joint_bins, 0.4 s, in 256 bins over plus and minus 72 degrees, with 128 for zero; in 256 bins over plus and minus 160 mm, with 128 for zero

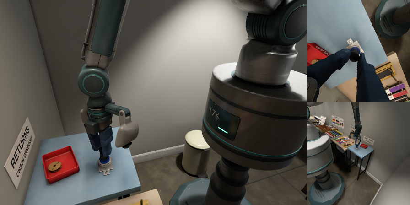R joints 9 55 106 1 20 -48, 538 -80 73, -2 1 -100, -61 79 2, 24. Torso joints 247. Base. Camera 580 373 496, -36 -80 -49, -92 40 3

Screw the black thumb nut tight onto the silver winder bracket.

127 129 125 126 130 214 44 128 128 128 128
